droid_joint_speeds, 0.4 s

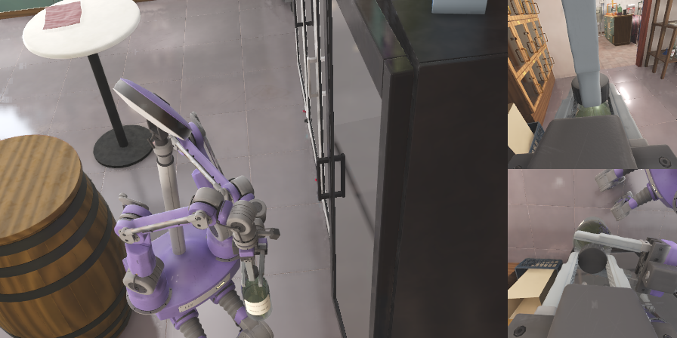R joints -36 2 49 -7 80 163, 326 31 1053, -1 1 -100, -80 60 1, 39. L joints -2 -44 82 89 38 -98, 339 18 1019, 74 -64 -18, -65 -76 0, 38. Torso joints 103. Camera 1251 -474 2464, -62 38 -69, 60 79 -11

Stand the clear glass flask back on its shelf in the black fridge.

[0.00, -0.01, 0.00, 0.01, -0.01, -0.72, 0.99, 0.00, 0.00, 0.00, 0.00, 0.00, 0.00, 1.00, 0.000]
